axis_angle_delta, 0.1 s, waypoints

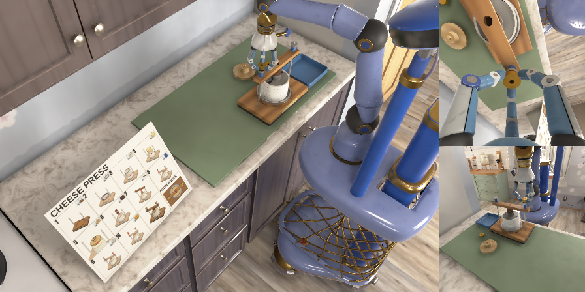R 435 103 262, 0 1 -100, -59 81 1, 26, tips 0 -21 146, 18 10 146, -18 10 146. Base. Camera -229 1039 1231, 43 -45 -78, -74 -68 -1

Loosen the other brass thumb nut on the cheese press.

position: 0.0 0.0 0.0; rotation: 0.01 0.00 1.00 39.1; gripper: 1.3; thumb: 0.0 -0.1 0.0; index: 0.1 0.0 0.0; middle: -0.1 0.0 0.0
base: 0.0 0.0 0.0
